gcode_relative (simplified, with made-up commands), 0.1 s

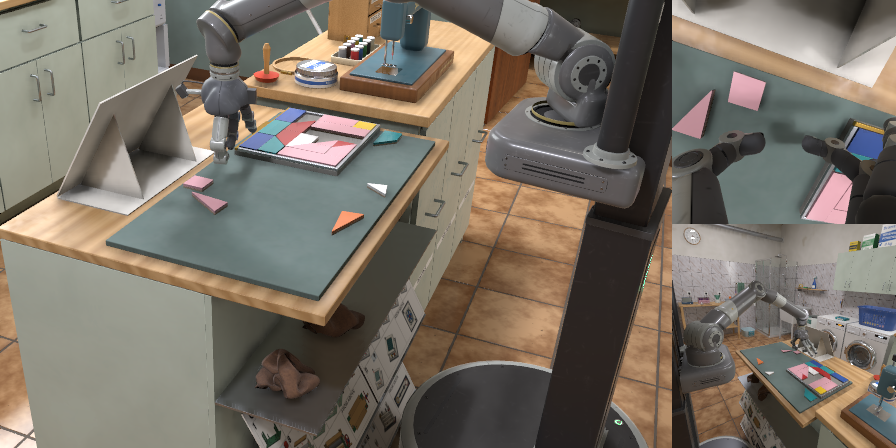R 708 214 68, 1 -4 -100, 38 -92 4, 44, tips 0 -35 158, 30 124 157, 0 32 160, -30 122 159. Base. Camera -215 1496 756, 40 -78 -48, -88 -48 5

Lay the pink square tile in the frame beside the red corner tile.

G91 G1 X5.8 Y17.6 Z-4.9 A-0.1 B-0.1 C-4.0 S43.6
